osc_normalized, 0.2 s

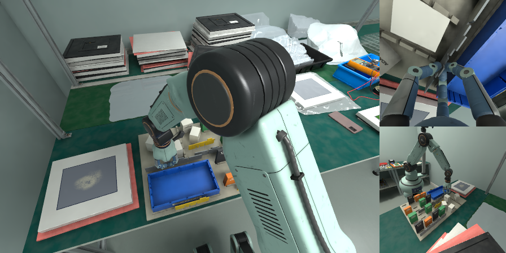R 418 187 797, 0 -1 -100, -100 -1 0, 5, tips 0 -12 147, 7 5 147, -10 5 147. Base. Camera 52 190 1437, 63 -17 -75, -26 -96 0

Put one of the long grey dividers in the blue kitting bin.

[0.000, 0.000, 0.000, 0.000, 0.000, 0.000, 1.00, 0.000, 0.049, -0.027, -0.063, -0.039, -0.039, 0.060, -0.036, -0.039, 0.000, 0.000, 0.000]
